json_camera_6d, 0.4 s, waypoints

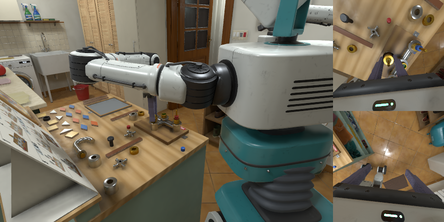R 460 -168 861, 2 91 42, 98 -10 16, 128. L -61 27 881, 2 90 43, 15 -42 89, 36. Base. Camera 481, -2 -91 -42
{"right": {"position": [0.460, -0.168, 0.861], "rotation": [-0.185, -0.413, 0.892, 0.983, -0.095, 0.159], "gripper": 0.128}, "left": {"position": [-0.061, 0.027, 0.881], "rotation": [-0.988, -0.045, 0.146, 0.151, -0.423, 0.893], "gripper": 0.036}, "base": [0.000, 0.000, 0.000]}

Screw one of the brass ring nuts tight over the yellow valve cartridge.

{"right": {"position": [0.460, -0.168, 0.861], "rotation": [-0.184, -0.413, 0.892, 0.983, -0.096, 0.159], "gripper": 0.128}, "left": {"position": [-0.061, 0.027, 0.882], "rotation": [-0.548, -0.343, 0.763, 0.836, -0.249, 0.488], "gripper": 0.025}, "base": [0.000, 0.000, 0.000]}
